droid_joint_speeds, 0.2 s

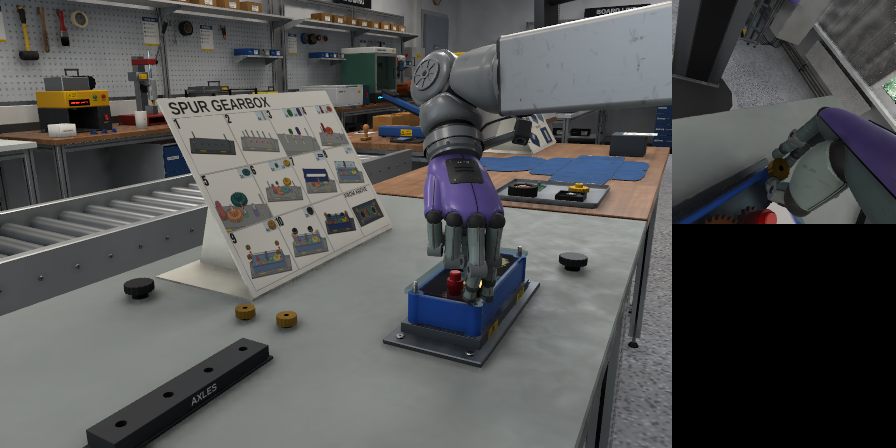R joints 2 85 220 23 -114 -140, 651 31 926, 0 0 -100, -79 62 0, 20, tips 15 29 122, 24 65 123, 6 64 124, -9 31 78, -18 32 70. Torso joints 692. Base. Camera 304 483 1137, 77 -59 -25, -62 -79 -2

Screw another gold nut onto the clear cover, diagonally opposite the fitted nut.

[0.09, 0.00, -0.038, 0.25, 0.22, 0.50, 0.96, 0.000, 0.042, -0.013, -0.004, -0.026, -0.010, 0.000, -0.023, -0.012, 0.001, -0.001, -0.013, 0.004, -0.005, -0.023, 0.000, 0.000, 0.000, 0.00]
